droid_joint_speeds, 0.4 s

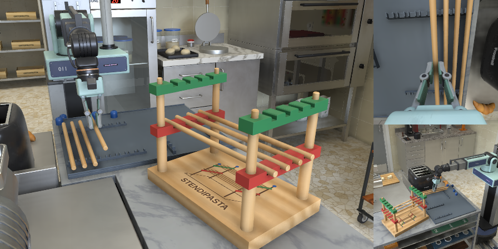R joints 3 89 70 70 1 -77 -2, 696 -31 75, 21 0 -98, -2 -100 -1, 11. Torso joints 701. Base. Camera 1680 -159 437, -86 37 -36, 40 92 0

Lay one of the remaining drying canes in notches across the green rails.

[-0.09, 0.30, 0.042, 0.042, -0.01, -0.17, 0.06, 1.00, 0.000, 0.000, 0.000, 0.000]
